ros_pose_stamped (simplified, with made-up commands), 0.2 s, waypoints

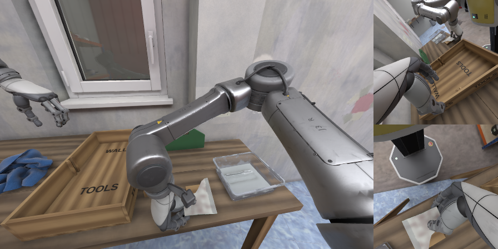R 356 -49 852, 35 -67 -66, -31 58 -75, 27, tips 15 28 135, 25 73 136, 7 71 135, -11 43 71. L 605 405 1045, 0 0 -100, 3 100 0, 56, tips 13 -15 134, 25 -87 136, 7 -87 135, -11 -43 71. Base. Camera 145 -12 1236, 88 -14 -45, -15 -99 0
right_pose: {position: {x: 0.3558, y: -0.0490, z: 0.8524}, orientation: {x: -0.218, y: 0.884, z: -0.401, w: 0.099}}
right_gripper: {position: 0.0270}
right_thumb: {thumb_x: 0.0149, thumb_y: 0.0284, thumb_z: 0.1346}
right_index: {index_x: 0.0252, index_y: 0.0726, index_z: 0.1358}
right_middle: {middle_x: 0.0070, middle_y: 0.0706, middle_z: 0.1349}
right_ring: {ring_x: -0.0108, ring_y: 0.0432, ring_z: 0.0708}
left_pose: {position: {x: 0.6053, y: 0.4049, z: 1.0448}, orientation: {x: 0.015, y: 1.000, z: -0.001, w: 0.001}}
left_gripper: {position: 0.0562}
left_thumb: {thumb_x: 0.0127, thumb_y: -0.0148, thumb_z: 0.1339}
left_index: {index_x: 0.0251, index_y: -0.0873, index_z: 0.1357}
left_middle: {middle_x: 0.0070, middle_y: -0.0871, middle_z: 0.1354}
left_ring: {ring_x: -0.0106, ring_y: -0.0434, ring_z: 0.0711}
base: {forward: 0.0000, left: 0.0000, turn_left: 0.000}

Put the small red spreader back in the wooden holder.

right_pose: {position: {x: 0.3406, y: -0.0163, z: 0.8624}, orientation: {x: -0.216, y: 0.885, z: -0.400, w: 0.099}}
right_gripper: {position: 0.0285}
right_thumb: {thumb_x: 0.0148, thumb_y: 0.0287, thumb_z: 0.1347}
right_index: {index_x: 0.0252, index_y: 0.0724, index_z: 0.1358}
right_middle: {middle_x: 0.0058, middle_y: 0.0737, middle_z: 0.1356}
right_ring: {ring_x: -0.0108, ring_y: 0.0432, ring_z: 0.0710}
left_pose: {position: {x: 0.6057, y: 0.4043, z: 1.0447}, orientation: {x: 0.015, y: 1.000, z: -0.002, w: -0.001}}
left_gripper: {position: 0.0563}
left_thumb: {thumb_x: 0.0125, thumb_y: -0.0143, thumb_z: 0.1339}
left_index: {index_x: 0.0250, index_y: -0.0868, index_z: 0.1347}
left_middle: {middle_x: 0.0071, middle_y: -0.0864, middle_z: 0.1355}
left_ring: {ring_x: -0.0106, ring_y: -0.0430, ring_z: 0.0712}
base: {forward: -0.0001, left: 0.0000, turn_left: -0.001}
